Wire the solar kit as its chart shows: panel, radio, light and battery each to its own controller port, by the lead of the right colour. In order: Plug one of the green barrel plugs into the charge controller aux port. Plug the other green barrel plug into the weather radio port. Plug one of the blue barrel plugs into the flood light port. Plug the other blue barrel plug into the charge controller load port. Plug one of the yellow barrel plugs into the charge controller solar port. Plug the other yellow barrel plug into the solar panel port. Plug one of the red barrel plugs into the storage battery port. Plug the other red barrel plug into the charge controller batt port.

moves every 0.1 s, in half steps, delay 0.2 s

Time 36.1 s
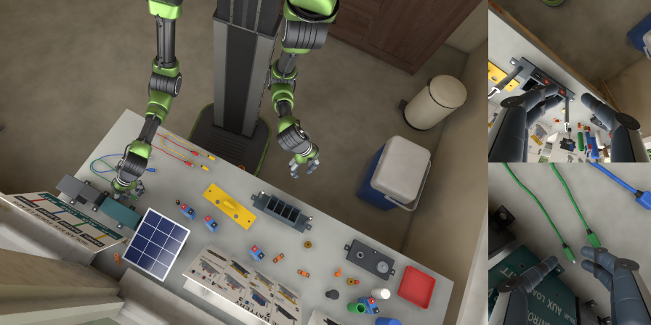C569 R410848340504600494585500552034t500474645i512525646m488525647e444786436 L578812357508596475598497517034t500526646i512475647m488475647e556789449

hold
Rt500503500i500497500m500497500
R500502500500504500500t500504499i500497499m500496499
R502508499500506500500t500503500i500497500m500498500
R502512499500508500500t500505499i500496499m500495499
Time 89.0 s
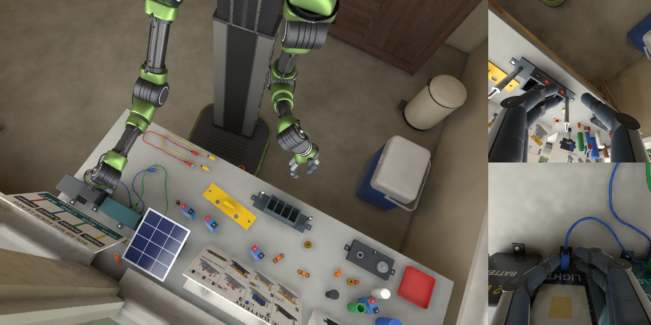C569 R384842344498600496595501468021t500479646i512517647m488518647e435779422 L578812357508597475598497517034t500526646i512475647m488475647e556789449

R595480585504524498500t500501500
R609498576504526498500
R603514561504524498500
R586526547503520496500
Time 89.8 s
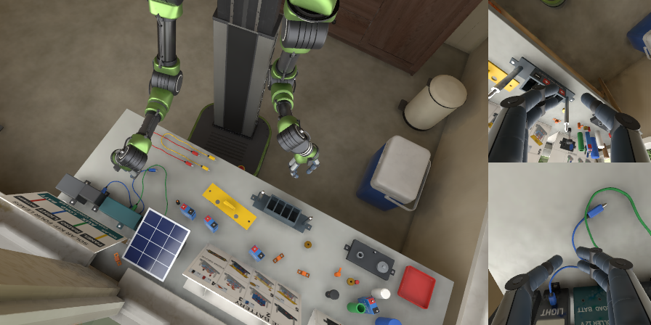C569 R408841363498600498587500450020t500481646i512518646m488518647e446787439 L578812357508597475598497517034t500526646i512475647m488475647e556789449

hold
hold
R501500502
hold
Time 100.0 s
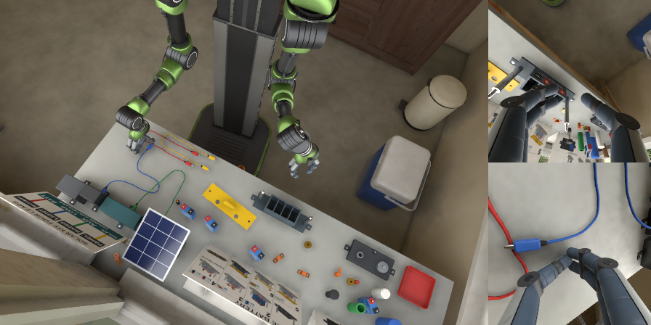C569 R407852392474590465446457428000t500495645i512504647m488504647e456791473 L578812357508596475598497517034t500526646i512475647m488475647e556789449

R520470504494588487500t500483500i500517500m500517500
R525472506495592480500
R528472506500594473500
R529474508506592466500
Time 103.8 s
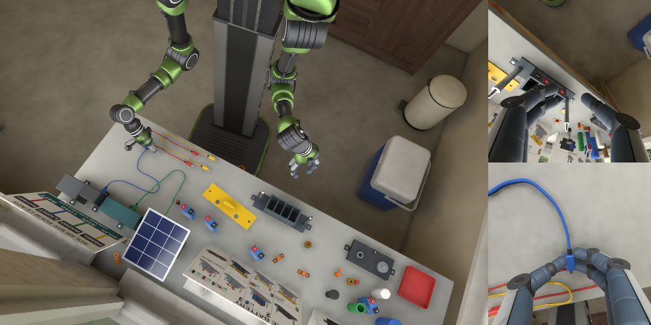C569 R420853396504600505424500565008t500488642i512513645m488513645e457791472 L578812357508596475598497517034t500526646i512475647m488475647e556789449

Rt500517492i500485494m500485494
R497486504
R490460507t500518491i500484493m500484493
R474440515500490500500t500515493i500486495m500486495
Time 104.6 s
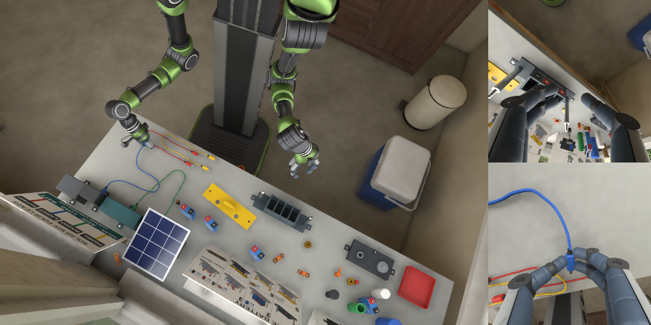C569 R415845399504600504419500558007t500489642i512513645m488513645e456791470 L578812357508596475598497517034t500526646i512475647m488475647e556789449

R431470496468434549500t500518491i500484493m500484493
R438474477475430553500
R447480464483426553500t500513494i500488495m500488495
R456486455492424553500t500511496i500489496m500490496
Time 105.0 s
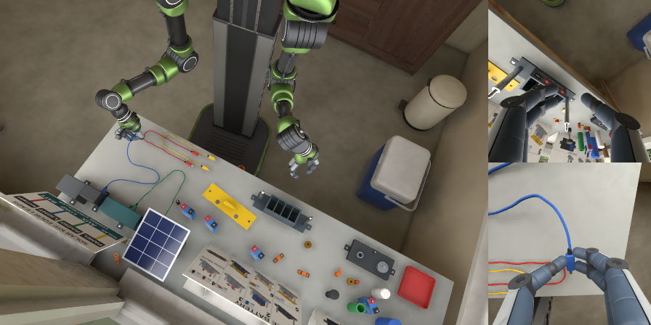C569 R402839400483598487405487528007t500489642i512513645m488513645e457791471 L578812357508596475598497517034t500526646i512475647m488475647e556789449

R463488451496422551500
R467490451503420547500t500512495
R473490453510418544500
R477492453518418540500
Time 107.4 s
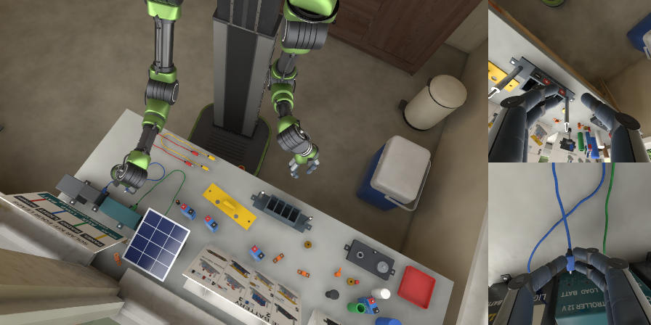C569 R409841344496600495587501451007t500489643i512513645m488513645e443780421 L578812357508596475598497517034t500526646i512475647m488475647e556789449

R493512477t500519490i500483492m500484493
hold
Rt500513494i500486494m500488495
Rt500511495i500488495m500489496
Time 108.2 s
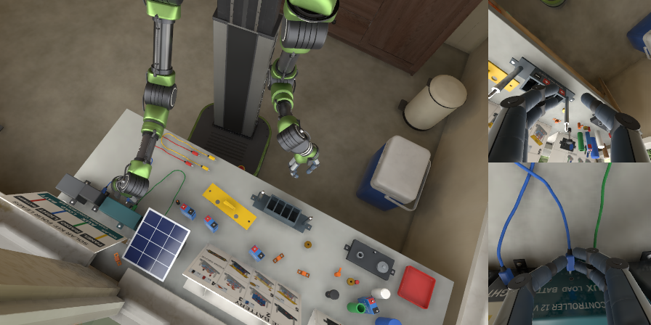C569 R408845337497600493590500455007t500489643i512513645m488513646e442777416 L578812357508597475598497517034t500526646i512475647m488475647e556789449

R497500495500494500500
R495500494503492501500
R494498492503492501500
R493498490
R493498490500496500500
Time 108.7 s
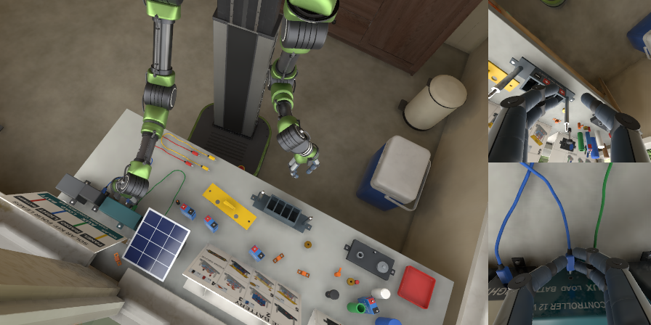C569 R408845336497600494591500458007t500489643i512513645m488513646e442776415 L578812357508596475598497517034t500526646i512475647m488475647e556789449

R492498488
R493498490
R493498490
R495498489t500513494i500487494m500488495
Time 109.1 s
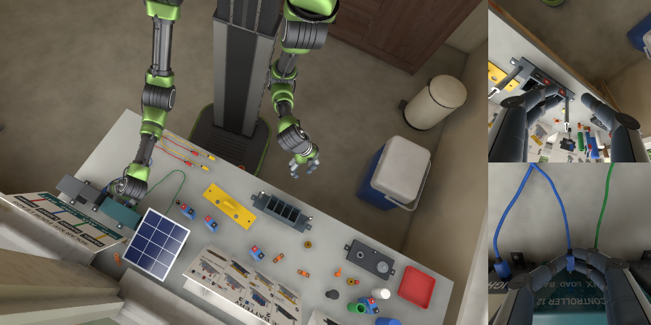C569 R407845334497600495592501460007t500489643i512513645m488513646e441775413 L578812357508596475598497517034t500526646i512475647m488475647e556789449

R493498486t500515493i500485493m500486494
R492498484t500517492i500483493m500484494
R489498483t500518491i500482492m500484493
R489498481
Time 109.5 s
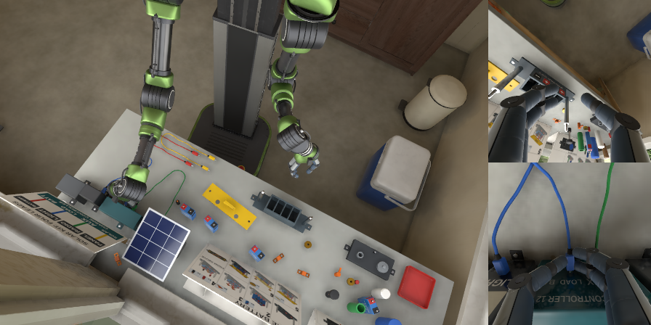C569 R406845333497600495592501460007t500489643i512513645m488512645e441773411 L578812357508596475598497517034t500526646i512475647m488475647e556789449

R489498481
hold
hold
hold
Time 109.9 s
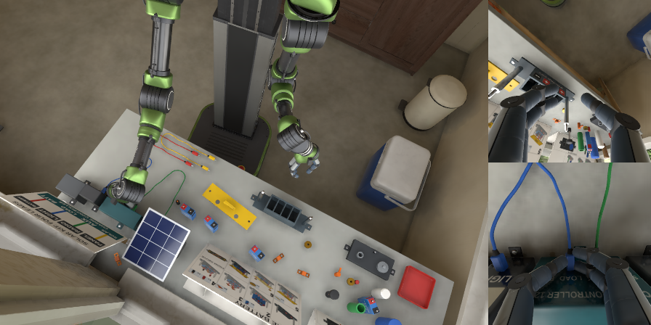C569 R406845331497600495592501460007t500489642i512513645m488512645e440772409 L578812357508596475598497517034t500526646i512475647m488475647e556789449

hold
R497498495
R500498500
R502498504
R503500505
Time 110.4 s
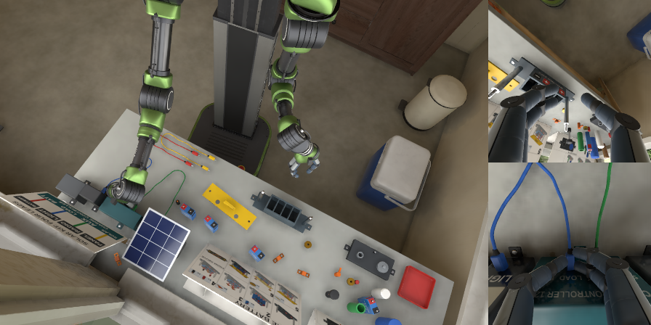C569 R406845331497600495592501460007t500489642i512513645m488512646e440772410 L579812357508596475598497517034t500526646i512475647m488475647e556789449

R503500505
hold
Rt500518491i500483493
Rt500513494i500487495m500488495
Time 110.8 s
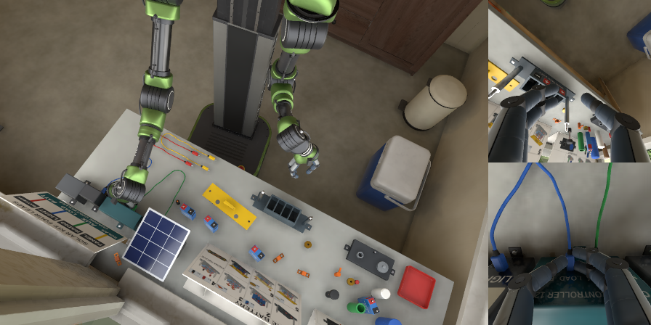C569 R406845332497600494592501460006t500489642i512513645m488512646e441773411 L578812357508597475598497517034t500526646i512475647m488475647e556789449

Rt500513495i500488495
Rt500515493i500486494m500486494
Rt500519491i500483493m500484493
R499498503
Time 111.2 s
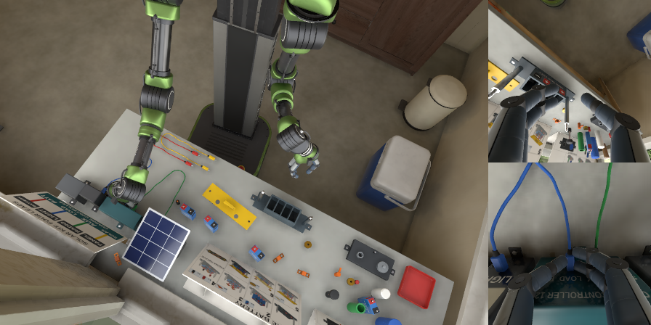C569 R406845332497600494592501460006t500489643i512513646m488512646e441773411 L578812357508597475598497517034t500526646i512475647m488475647e556789449

R497498499
R498498496
Rt500516492i500485493m500485493
Rt500513494i500487495m500488495
Rt500507498i500494498m500494498
Rt500501500i500499500m500499500
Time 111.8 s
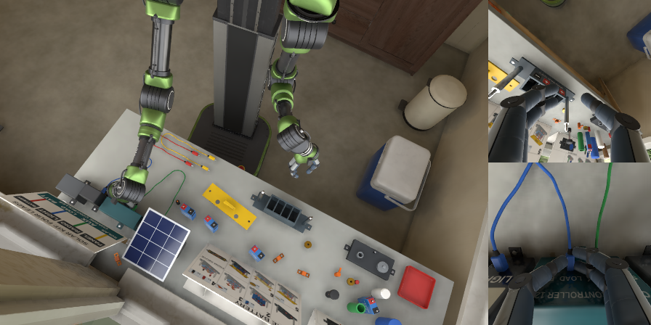C569 R406845332497600495592501460007t500489643i512513646m488512646e441773411 L578812357508596475598497517034t500526646i512475647m488475647e556789449

R500500500t500499500i500501500m500501500
Rt500498500i500502500m500503500
Rt500497500i500503500m500503500
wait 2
Rt500500499m500503500
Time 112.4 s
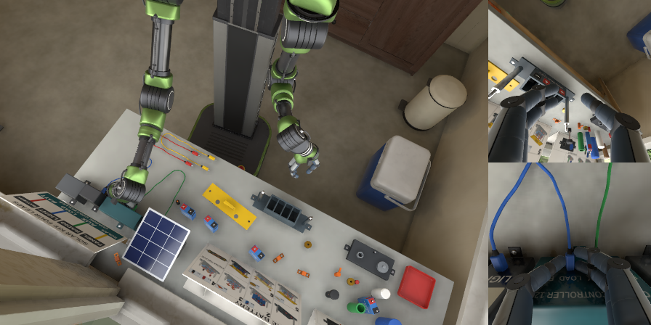C569 R406845331497600494592501460012t500486643i512516646m488515646e441773411 L578812357508597475598497517034t500526646i512475647m488475647e556789449

R502494504
R507474514m500503500
R518452531500496500500m500503500
R546440558500480500500t500498502i500502500
R578436578500460500500t500492502i500506500m500506501
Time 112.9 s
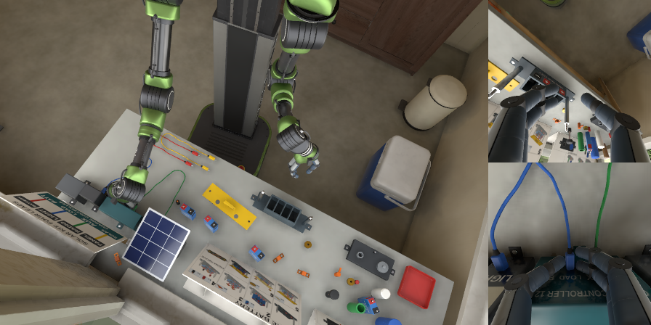C569 R406844332497600494592501460015t500485642i512517646m488517646e441773411 L578812357508597475598497517034t500526646i512475647m488475647e556789449

R614436578500446500500t500490502i500507500m500507501
R637436566500438500500i500506500
R652438555500434500500t500495501
R656442550502432499500
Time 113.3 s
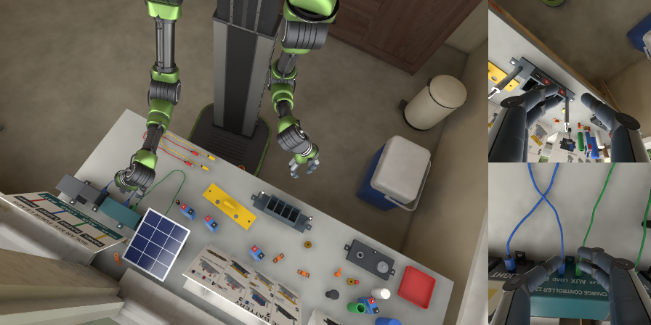C569 R419833343498600493598501480028t500477644i512522646m488523646e449785431 L578812357508596475598497517034t500526646i512475647m488475647e556789449

R658454554502432499500
R656468564502432499500
R651492580502432499500
R643514592501432497500
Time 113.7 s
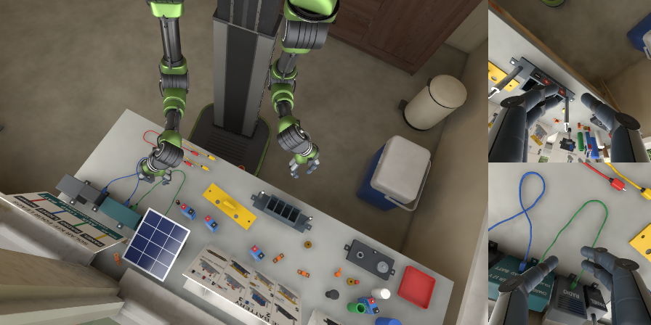C569 R444824351500600493598501518033t500474645i512525646m488525646e455789444 L578812357508597475598497517034t500526646i512475647m488475647e556789449

R632538602501432497500
R623554609499434498500
R613564612499434498500
R605570609501436497500
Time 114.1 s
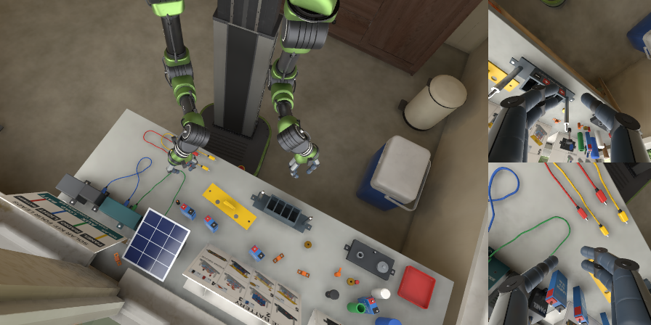C569 R467827366503600494585501553033t500474645i512525646m488525646e454791460 L578812357508597475598497517034t500526646i512475647m488475647e556789449

R591572594501442497500
R571574577501450497500
R547570550501464497500
R525560528501476497500
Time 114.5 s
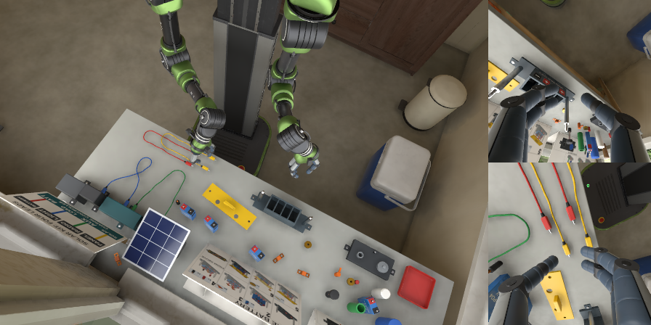C569 R484838382504600496562501578033t500474645i512525646m488525646e447791473 L578812357508596475598497517034t500526646i512475647m488475647e556789449

R511540513
hold
R502508504
R501502502500498500500
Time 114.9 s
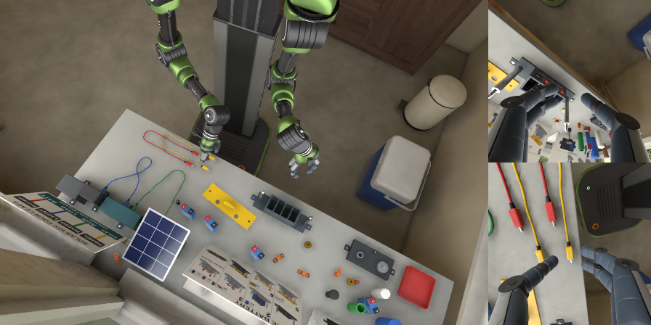C569 R488847387506600497551500586033t500474645i512525646m488525646e445791475 L578812357508596475598497517034t500526646i512475647m488475647e556789449

hold
hold
hold
hold
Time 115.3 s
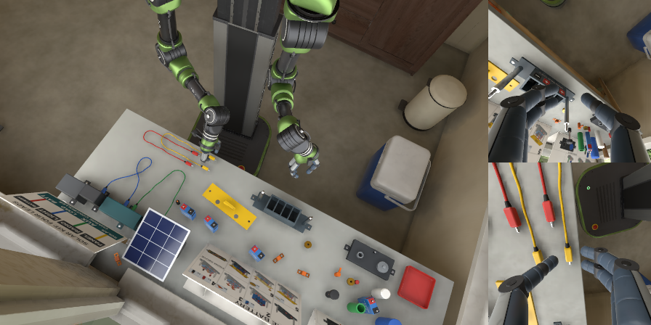C569 R488847387506600497550500587033t500474645i512525646m488525646e445791475 L578812357508596475598497517034t500526646i512475647m488475647e556789449

R500514500499496498500t500504500i500496500m500496500
R499528498499494498500m500495500
R499534498t500501500i500499500m500499500
R499530498t500506498i500495499m500495499
Rt500502500i500498500m500499500
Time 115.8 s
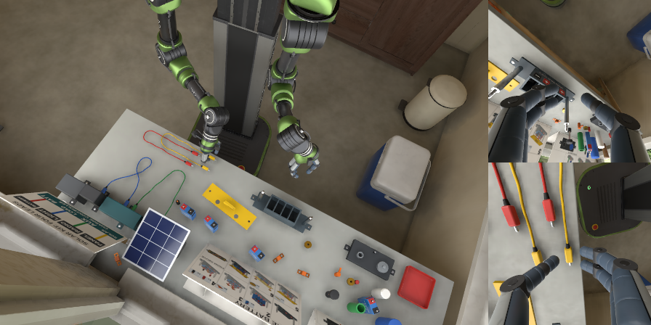C569 R488850387506600497548500588027t500477645i512522646m488521646e445791476 L578812357508596475598497517034t500526646i512475647m488475647e556789449

R500510500t500505499i500496499m500496499
Rt500509497i500493498m500492498
Rt500513495i500490497m500489497
Rt500517492i500486495m500486495
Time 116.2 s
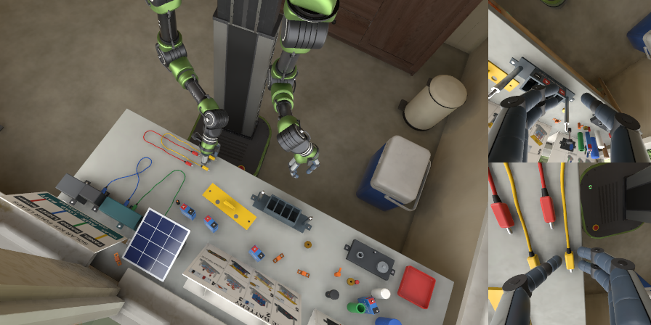C569 R488853386507600497548500588021t500481644i512519646m488519646e446791475 L578812357508596475598497517034t500526646i512475647m488475647e556789449

Rt500517492i500485494m500485494
Rt500515493i500486495
Ri500485494m500485494
Rt500515493
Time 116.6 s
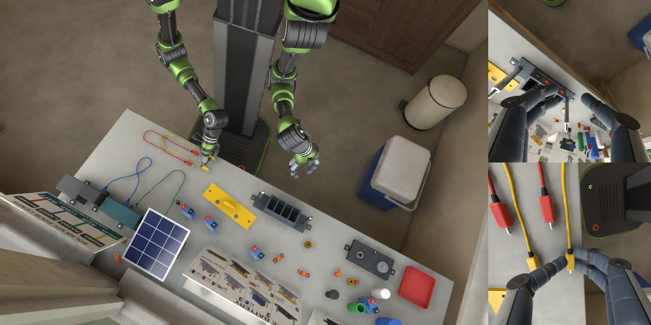C569 R488853386507600497548500588007t500489641i512514644m488513644e446791475 L578812357508597475598497517034t500526646i512475647m488475647e556789449

hold
hold
R495468498500504500500
R487434495500512500500
R463396483502528499500
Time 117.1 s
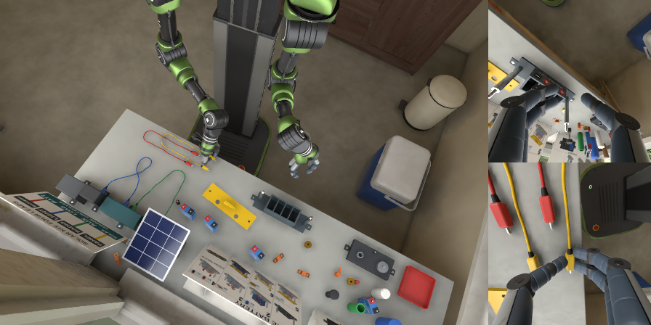C569 R488853386506600497548500588007t500489641i512513644m488513645e446791475 L578812357508596475598497517034t500526646i512475647m488475647e556789449

R439372472503542496500
R421358461503552496500
R410354457503556496500
R404352454503558496500
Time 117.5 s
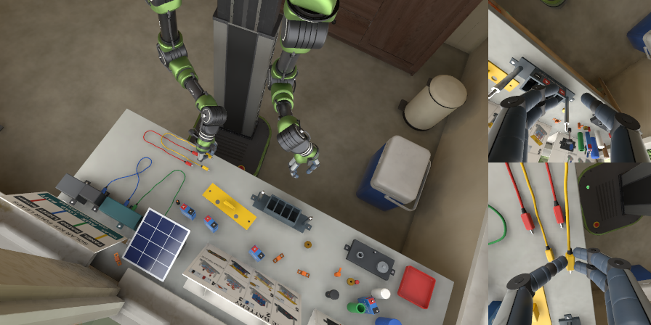C569 R482837383507600496561498579007t500489641i512513644m488512645e448791473 L578812357508596475598497517034t500526646i512475647m488475647e556789449

R402350455503558496500
R400350455496556497500
R400352455489552501500
R395360449479548503500
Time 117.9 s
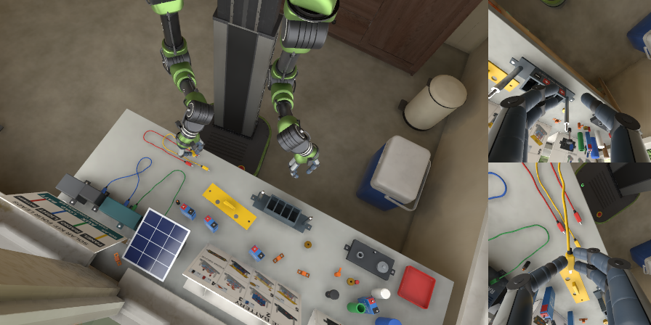C569 R467813375509599495583496556007t500489641i512513644m488512645e453791461 L578812357508596475598497517034t500526646i512475647m488475647e556789449

R393380441476546505500
R397446426485550501500
R404518413496556493500
R420588410508562485500
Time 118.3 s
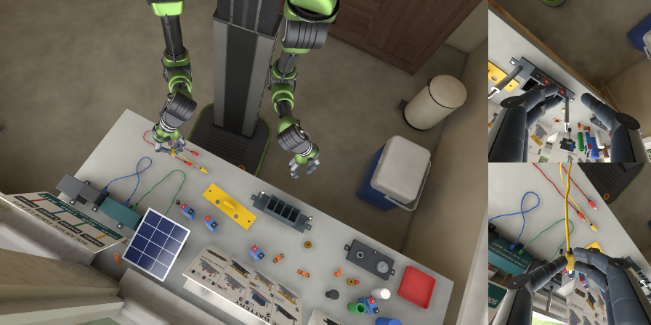C569 R450792366505598482595500531007t500489641i512513644m488512645e454789447 L578812357508596475598497517034t500526646i512475647m488475647e556789449

R438630415514568482500
R451652419514570484500
R459658425513570485500
R459660426508564489500
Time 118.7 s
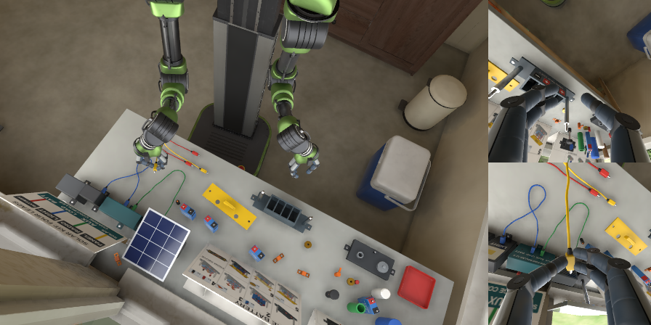C569 R437805351507599485600492497007t500489641i512513644m488512645e451786435 L578812357508597475598497517034t500526646i512475647m488475647e556789449

R460656428503554492500
R461638430500538496500
R463614434
R468582440
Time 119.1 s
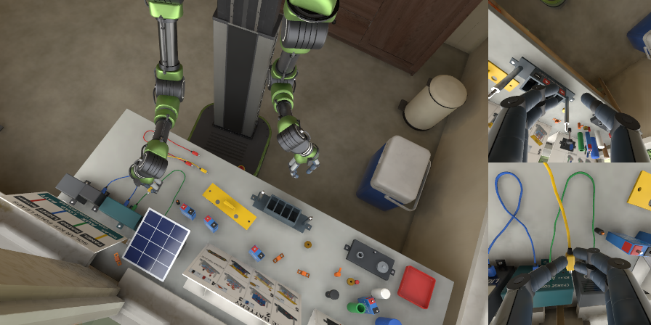C569 R431831339509599487592487463007t500489641i512513644m488512645e448781423 L578812357508596475598497517034t500526646i512475647m488475647e556789449

R474554452498502501500
R485530469
R493512486t500515494i500485494m500485493
hold
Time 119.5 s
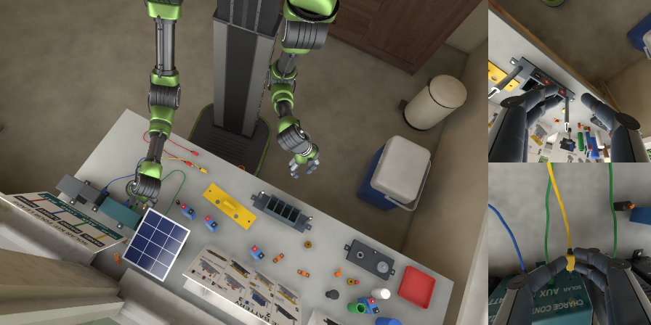C569 R425844329509599487589487457007t500489641i512513644m488512645e446775414 L578812357508597475598497517034t500526646i512475647m488475647e556789449

hold
hold
hold
hold
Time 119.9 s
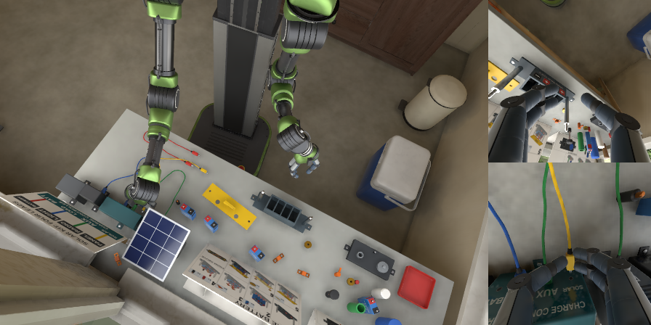C569 R425845328508599486590487458007t500489642i512513645m488512645e446775413 L578812357508596475598497517034t500526646i512475647m488475647e556789449

R497500499
R496500495500498500500
R494500492
R493500490502496499500
R493500490
R494498487
